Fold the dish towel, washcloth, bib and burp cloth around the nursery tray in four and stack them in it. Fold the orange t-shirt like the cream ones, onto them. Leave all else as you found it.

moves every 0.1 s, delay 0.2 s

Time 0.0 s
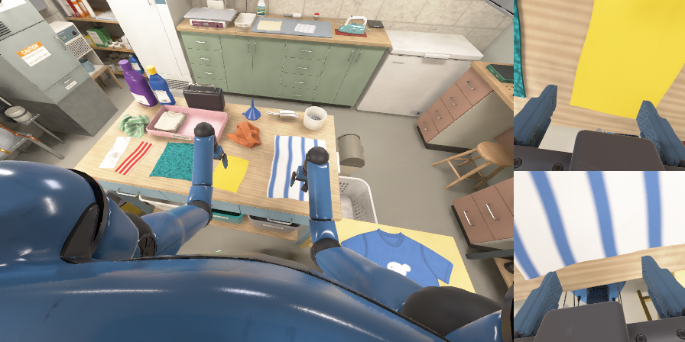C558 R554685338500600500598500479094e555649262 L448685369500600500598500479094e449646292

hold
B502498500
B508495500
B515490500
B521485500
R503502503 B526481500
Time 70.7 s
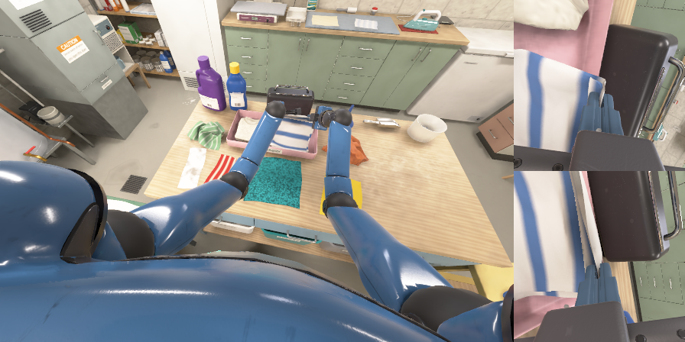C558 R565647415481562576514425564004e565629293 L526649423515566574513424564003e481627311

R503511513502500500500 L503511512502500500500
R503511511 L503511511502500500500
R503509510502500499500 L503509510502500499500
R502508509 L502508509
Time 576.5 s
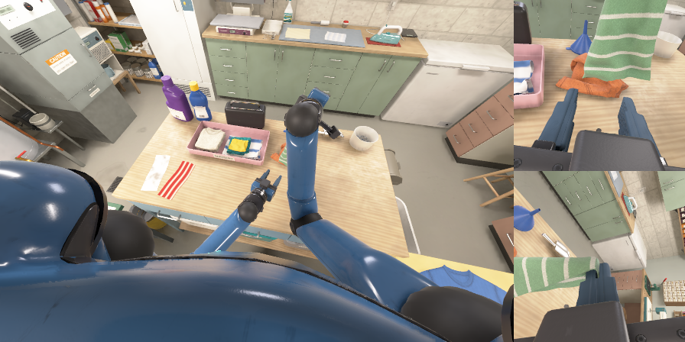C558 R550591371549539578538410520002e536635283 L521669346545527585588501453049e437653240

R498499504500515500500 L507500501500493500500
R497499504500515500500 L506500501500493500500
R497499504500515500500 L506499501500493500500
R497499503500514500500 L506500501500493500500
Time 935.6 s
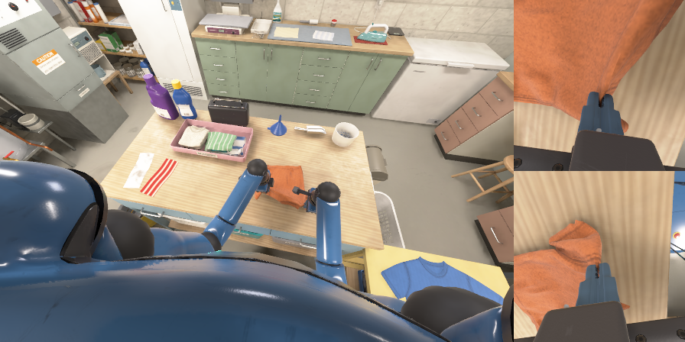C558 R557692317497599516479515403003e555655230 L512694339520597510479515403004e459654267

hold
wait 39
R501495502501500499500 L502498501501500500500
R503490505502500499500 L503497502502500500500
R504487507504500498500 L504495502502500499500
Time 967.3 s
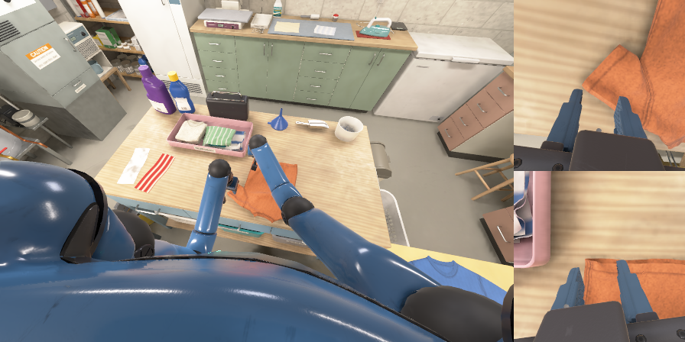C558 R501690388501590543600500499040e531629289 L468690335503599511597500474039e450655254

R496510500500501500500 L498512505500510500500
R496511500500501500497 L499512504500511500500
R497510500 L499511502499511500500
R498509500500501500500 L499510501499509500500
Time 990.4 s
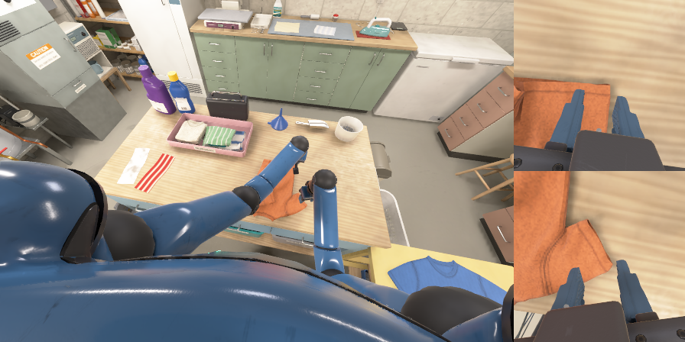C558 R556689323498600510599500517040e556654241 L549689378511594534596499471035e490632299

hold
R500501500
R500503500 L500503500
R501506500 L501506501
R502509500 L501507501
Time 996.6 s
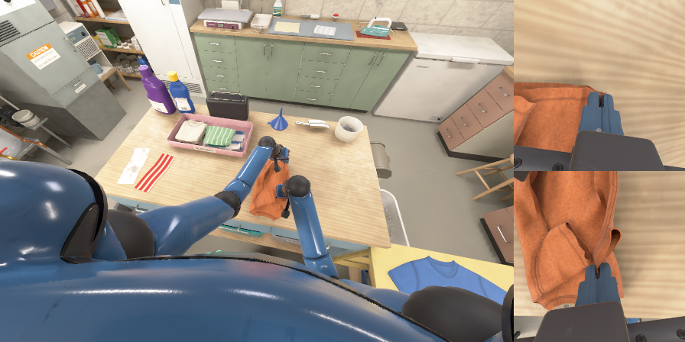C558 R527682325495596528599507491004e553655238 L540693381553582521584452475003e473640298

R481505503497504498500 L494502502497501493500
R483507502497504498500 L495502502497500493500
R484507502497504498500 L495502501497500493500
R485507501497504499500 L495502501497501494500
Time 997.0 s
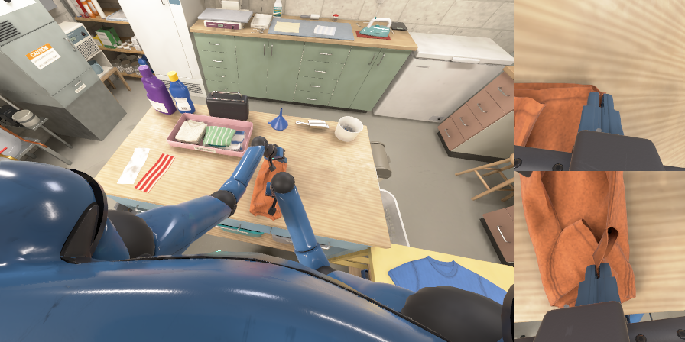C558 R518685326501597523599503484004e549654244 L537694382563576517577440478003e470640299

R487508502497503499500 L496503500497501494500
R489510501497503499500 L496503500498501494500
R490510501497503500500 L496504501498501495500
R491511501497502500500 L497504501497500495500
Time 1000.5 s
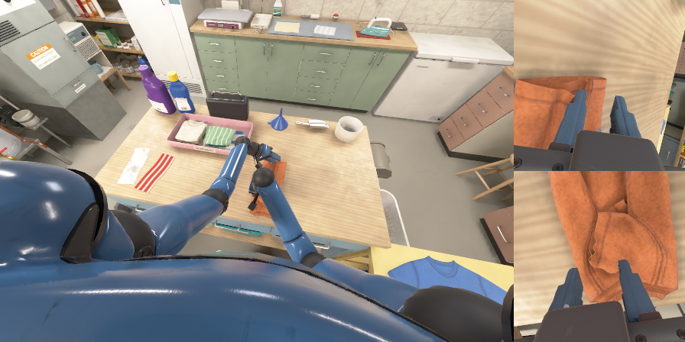C558 R504687328497598517598507479044e544652251 L527691382575565509566427481030e463640300

R519492505508486501500 L491494502508511503500
R524492507508486501497 L490494503509512503503
R526493508508486501500 L490493504509513503500
R527494510509485501500 L490493504509513504500
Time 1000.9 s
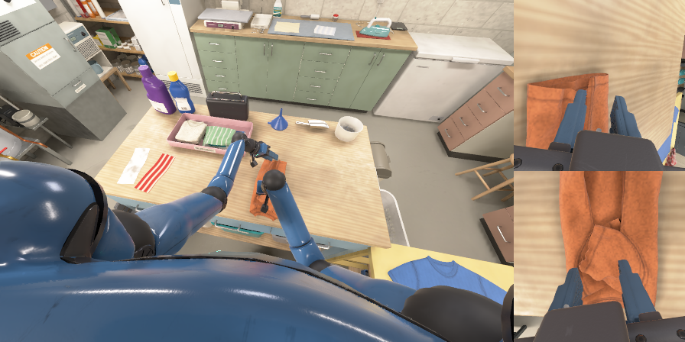C558 R514683331489595528599510504044e549654246 L522688383573568504563434460030e462639303

R526495511509485501500 L490494504509513504500
R524495512509485500500 L490494504509514504500
R519497513507484500500 L491495503509513504500
R514498515506483500500 L493496503509513503500
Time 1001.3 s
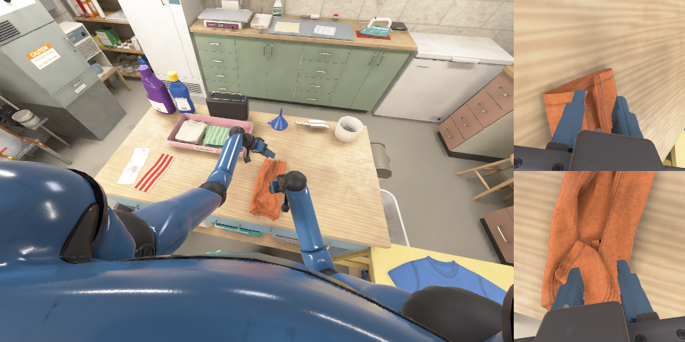C558 R524681335482591537596509526041e553654241 L518686385570571500558443441033e461636307

R512499517505483499500 L495498502508513503500
R511500517503483498500 L496499502508512504503
R511500519502483497500 L498499501508512504500
R511501520502483497500 L498500500508512503500
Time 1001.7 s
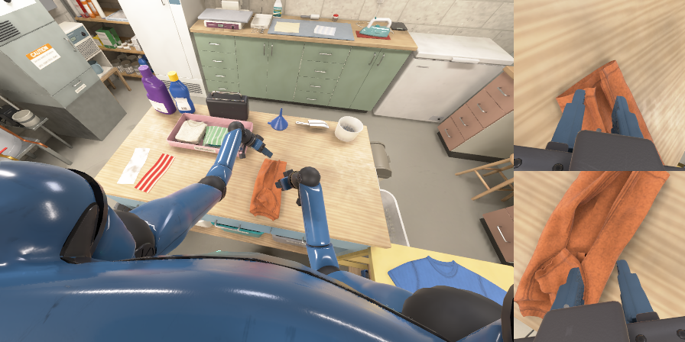C558 R530681343472589537586506551041e554654246 L516684386566575496547455424033e461634310

R510501521502483498500 L499500499508512503500
R509500521502483498500 L499500499509512504504
R508500522502483498500 L499500500509512504500
R507501522502483498500 L499501500508512503500
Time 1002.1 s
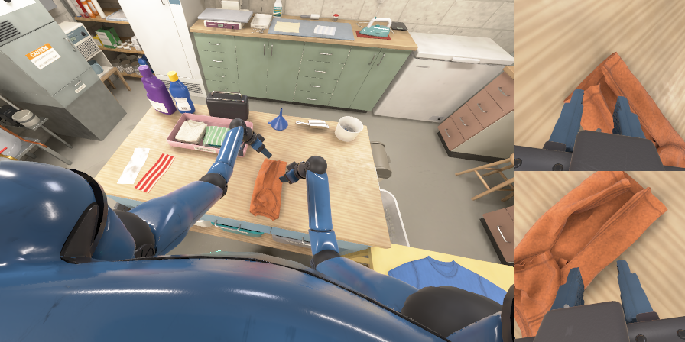C558 R535681353466589530567500574041e555651257 L515685386560580494531470410037e463633311

R506502522502483498500 L500501500508512503500
R505502522502485498500 L499501500509512504500
R504502521502488498500 L499501500509512504500
R503503520502490499500 L499502499508512503500
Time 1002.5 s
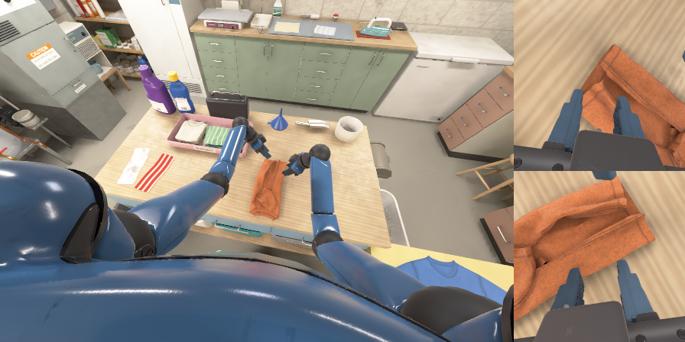C558 R537682362462589524549497587041e557646270 L515685386555583494517482403037e464632312

R501504519502491499500 L500501499508512503500
R500504518501492499500 L499501499507511503503
R500504517501493499500 L499502499507510503500
R500505516501493499500 L499502500507510503500
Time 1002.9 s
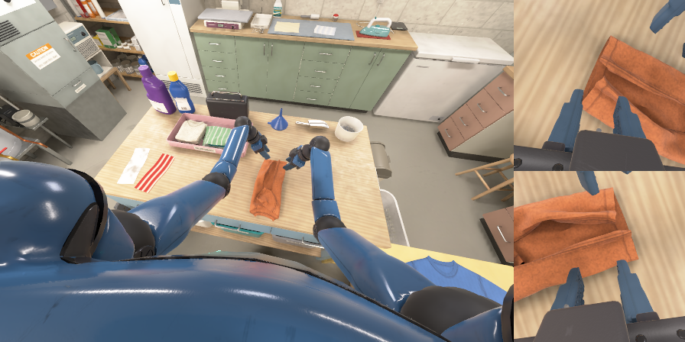C558 R537684372460589520534495594041e558640280 L514686386550587495498496400037e465632311

R499505515501493499500 L500502500506509502500
R498504514501494499500 L500502500506508502500
R498504513501495499500 L500502499505507502500
R498503511501495499500 L500501499504506502500
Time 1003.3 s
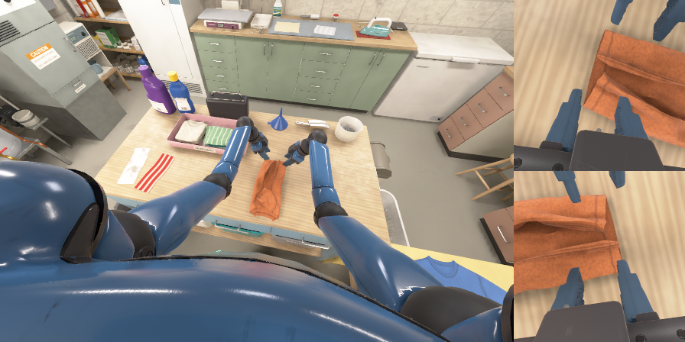C558 R537687378459590517525493597041e558634288 L514687386546589497485504401040e466632310

R498502506 L499501500503504501500
hold
L500499500500500500500
hold
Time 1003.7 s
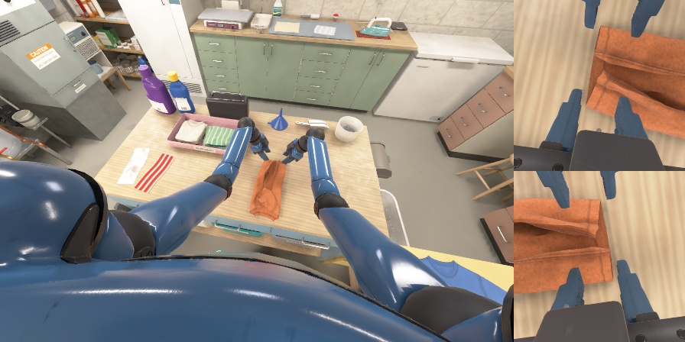C558 R536688381459590516520492598041e558631292 L514688386545589498479508403040e466633310

hold
hold
R501503501 L500503500
R501507501499500500500 L501507501499500501500
R501509501 L501510501
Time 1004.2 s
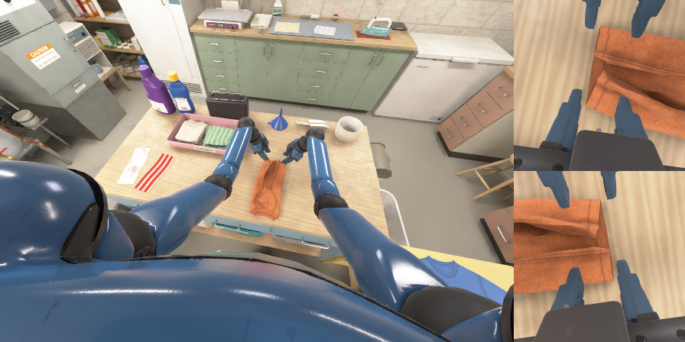C558 R536688381459590516521492598041e558631292 L514688386544590498479508402040e466633310

R501510501498500500497 L501510501498500500497
R501511501498500500497 L501511501498500500497
R501511502499500500500 L501511502499500501500
R501511501498500500500 L501512500499500501500
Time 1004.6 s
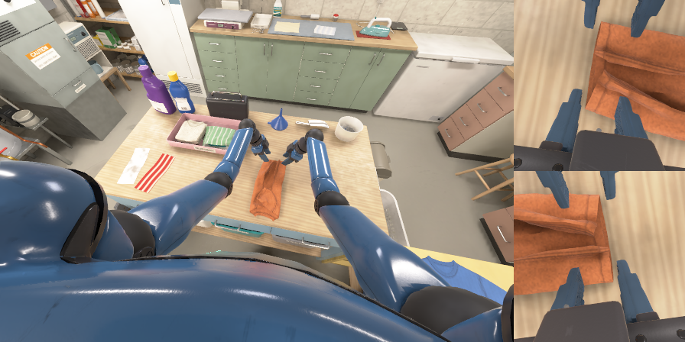C558 R537692382459590514521495598041e558628295 L515692386544590495479505402040e467630313

R500510500 L500510500499500501500
R500509500 L500509500
R500509499 L500509500
R500507500 L500508499
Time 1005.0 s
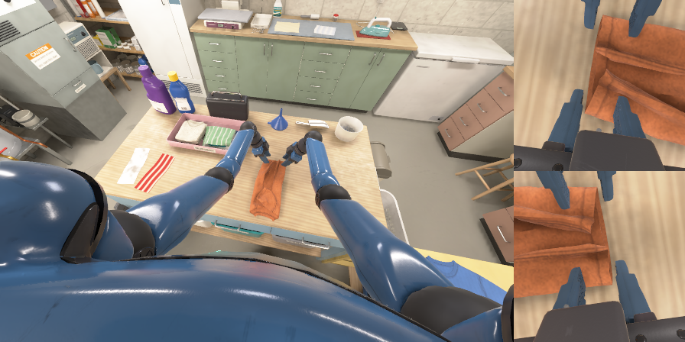C558 R537698382459590511520497598038e558625298 L515698387543590494479503402037e468627315

R500506500 L500506500
R500505500 L500505500
R500505499 L500505500
hold
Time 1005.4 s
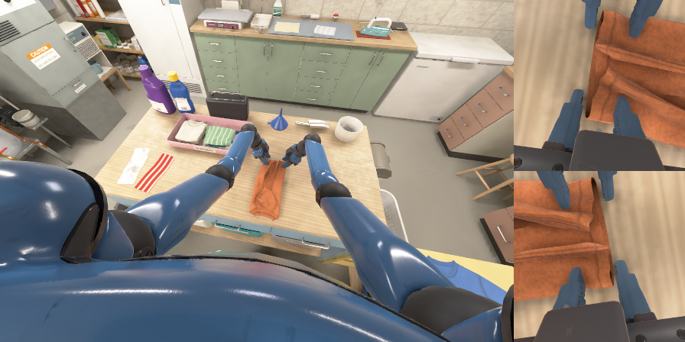C558 R537701382459590512520497598037e558623299 L515700387543590494479503402038e469626317

hold
hold
R500504500499500500495 L500505500499500500495
hold
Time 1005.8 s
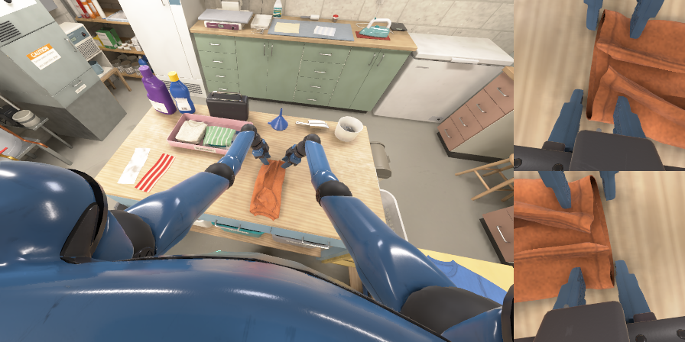C558 R537701382459590512520496598037e558623300 L515700388543590494479503402038e469626318

hold
hold
L500504500501500500497
hold
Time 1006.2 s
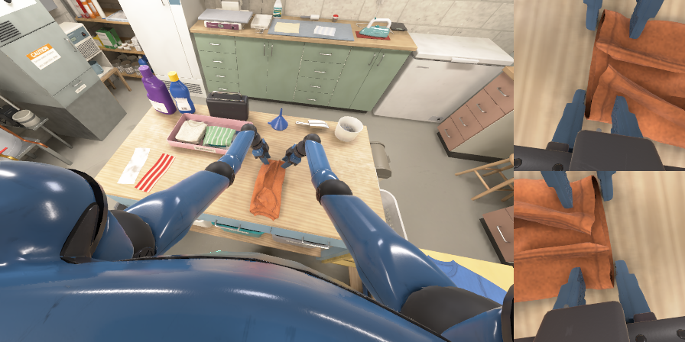C558 R537701382458590511520497598032e558622301 L515700388543590493479502402033e469625319

R500503500500500499494 L500505500500500500496
R500503499 L499505499
R500503498500500500494 L499504497501500500494
R499503497 L499505496
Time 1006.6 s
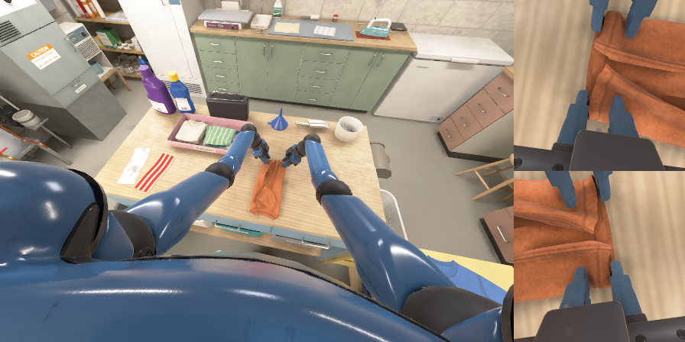C558 R537701382459591511520497598026e558623300 L515700387543590493479502402026e469626318

R499503497500500500494 L499505496500500501494
R499503496 L499505496
R499503496500500500495 L499505496500500500495
R499503496 L499505495
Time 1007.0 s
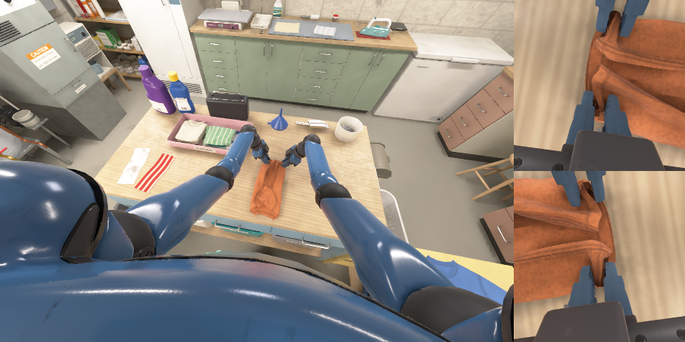C558 R537701381459590511520497598014e558626298 L515700386543590494479503402014e468628316

R499503497500500500495 L499505495499500500495
R499503496500500500495 L499505495499500500495
R499503496 L499505496
R499504496 L498505495
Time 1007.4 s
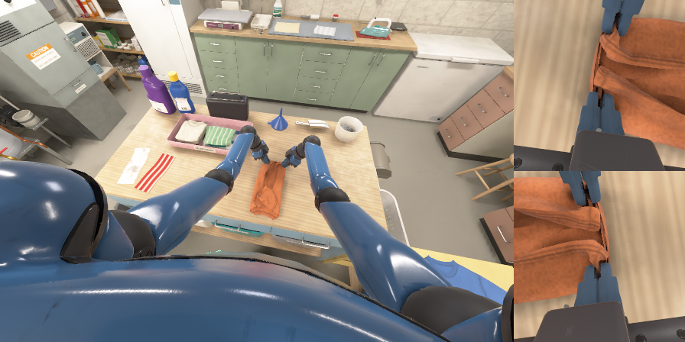C558 R536701380459590512521497598005e558628295 L515700385543590494479503402004e468630314

L498505495
R499503497 L499505496499500501490
hold
hold
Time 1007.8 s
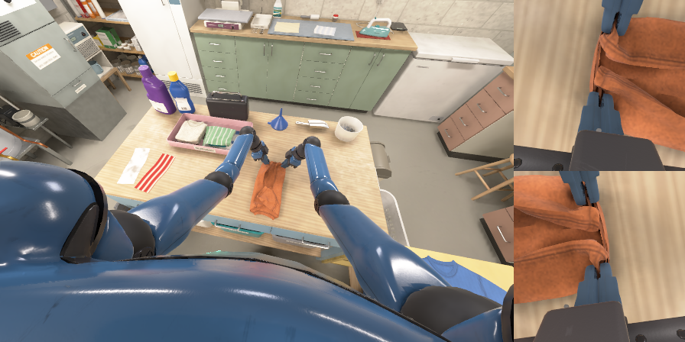C558 R536701379459590512521496598005e558629294 L514700384543590494479504402003e467631312

hold
R500499498500500500500 L499500497500500500500
R499495497501500499500 L499496496501500500500
R499490496502500499500 L499491496502500500500
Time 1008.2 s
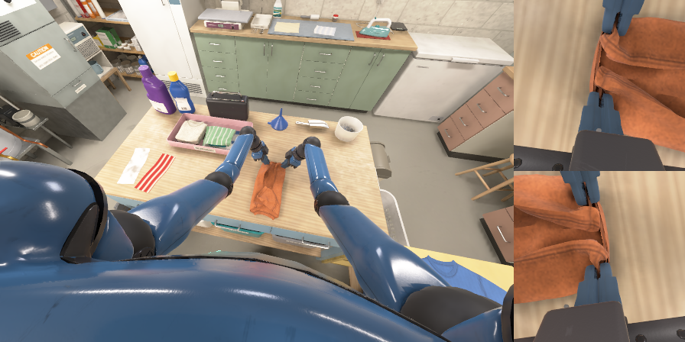C558 R536701378459590512521496598005e558630293 L514700383543590494479503402003e467632311

R499487496502500500500 L499488495502500500500
R499487494502500500500 L499487494502500499500
R499487494503500499500 L499486494503500499500
R498487493503500499500 L498487493503500499500
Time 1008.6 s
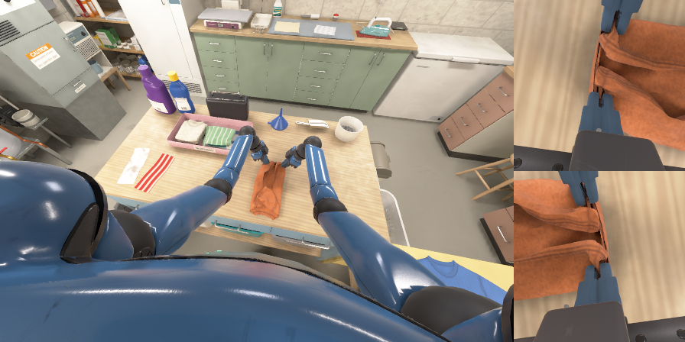C558 R536695376460590515521493598004e557634288 L514696381543590497479507402003e466636306

R498487493503500500500 L498487493503500499500
R498487493503500500500 L498487493503500499500
R498486491504500499500 L498487491504500499500
R498486490505500499500 L498486490505500499500
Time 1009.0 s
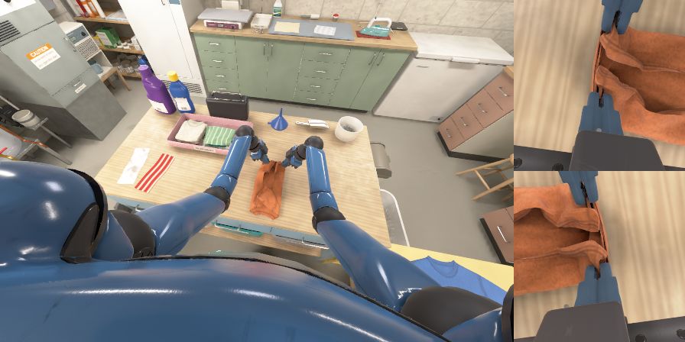C558 R535690373461590519521488597004e557639282 L513690378544590501480512403003e464640300

R497486488505499499500 L498486488505500499500
R496486487505500499500 L497486487505500499500
R496487486506500499490 L496486486506500499500
R496488485506500499500 L496487485506500499500
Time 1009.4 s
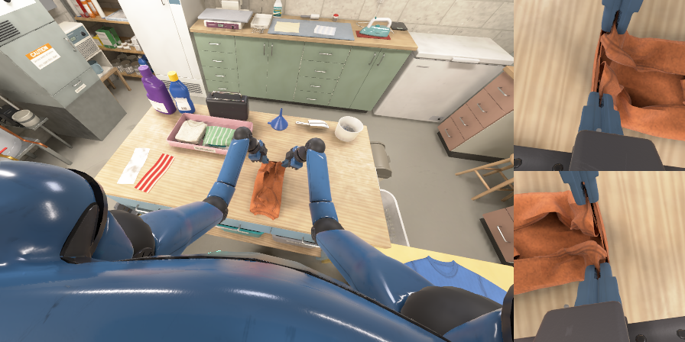C558 R534683368462589527521480596004e556644274 L512683373546589509480520404003e462645292

R496489484506500499500 L496489484506500498500
R496490483506500499500 L496491483506500498500
R495491483506500499500 L496492483506500499500
R495492482506500498500 L496492482506500499500
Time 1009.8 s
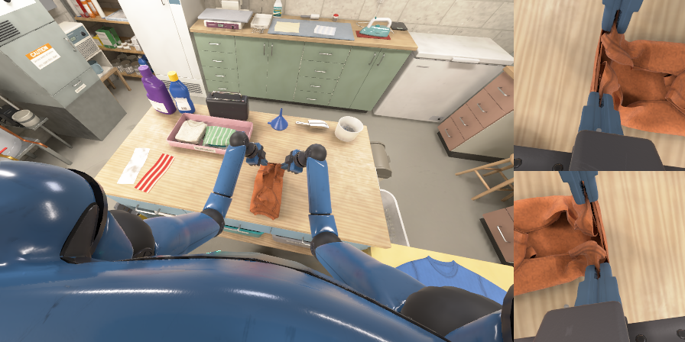C558 R532678361464586535520471593004e555649263 L510678366548586517481529406003e459650282

R496493481507500498500 L496493481507500498500
R495494480507499499500 L495494480507500498500
R495495480507499499500 L495494480507500498500
R495496480507500498500 L495495480507500499500
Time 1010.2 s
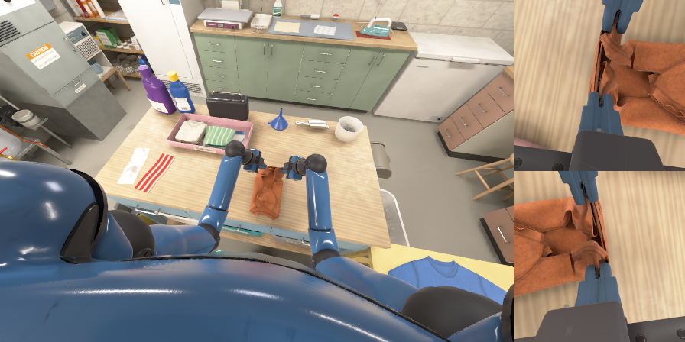C558 R530675351466583545519459589004e554653252 L507675356550583527482540410003e456653270

R495497480507500498500 L495497480507500499500
R495499480506500499500 L495499480506501498500
R495501481506500499500 L495501481506501498500
R495503481506500499500 L495504481506500499500
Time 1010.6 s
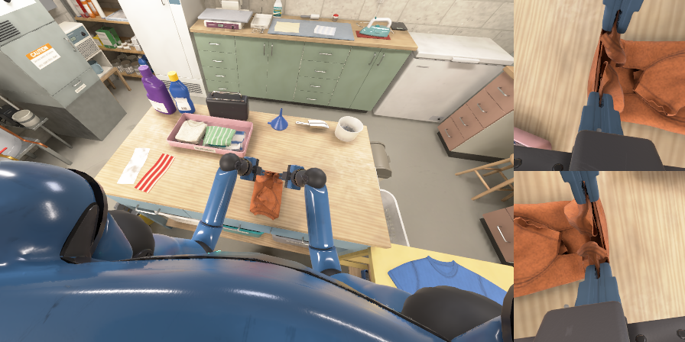C558 R528674344468579552518451586004e555655239 L506674349551579534482549414003e452655257

R496505481506500499500 L495505481505500499500
R496507481505500499500 L495506481505500499500
R496508481505500499500 L496507481506500499500
R496508482505500499500 L496508482506500499500
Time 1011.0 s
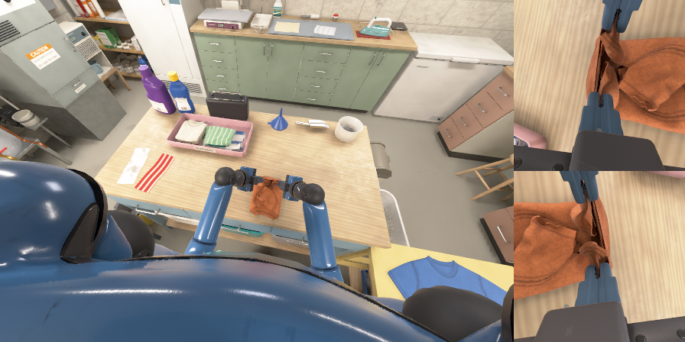C558 R526676335469575558517444581004e556655225 L503676340552575540483556419003e447655244

R496508484505500499500 L496508484505500499500
R496509485505500499500 L496509485504500499500
R496509486505500499500 L496510486504500499500
R497510487504500500500 L497510487504500499500
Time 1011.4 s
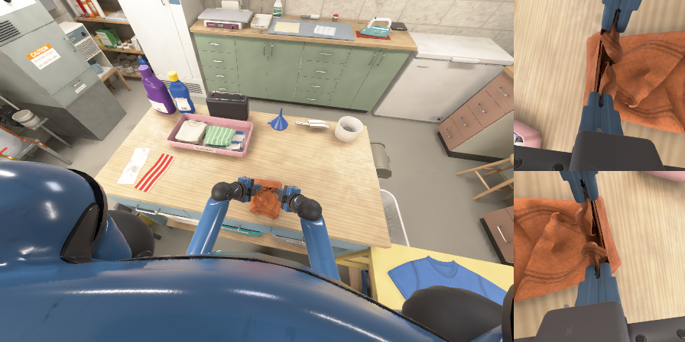C558 R524680327470570565516437576004e559653214 L501680332554570547484563424003e442652232

R498511487504500500500 L497511487504500499500
R498512488504500499500 L497511489504500499500
R497511489503500499500 L497511490504499499500
R497511491503500499500 L498511491503500499500
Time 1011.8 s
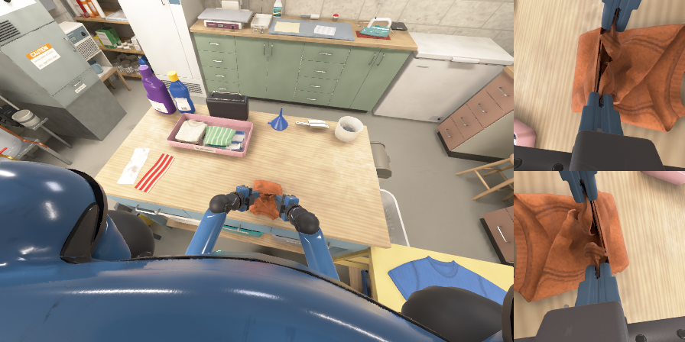C558 R523684322471567568515433572004e563651205 L500684327554567550484567427003e438650223

R498511492 L498511491502500499500
R498510493502500500500 L498510493502500499500
R499510493502500500500 L498510493502500500500
R499509494502500499500 L498509494502500500500
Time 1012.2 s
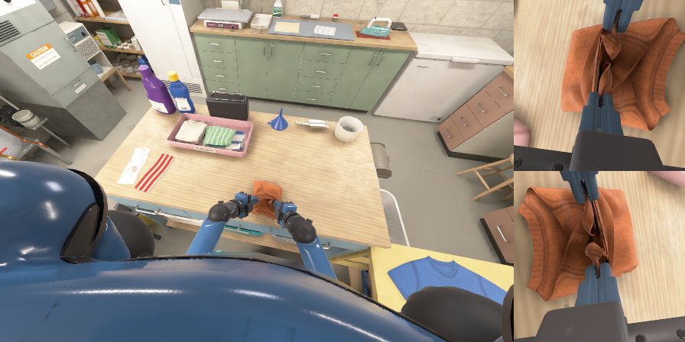C558 R522690318471564571515430570004e566650201 L499690323555564553486570430003e436647218

R498508495502500499500 L498508495502500500500
hold
R500501499
L500500500
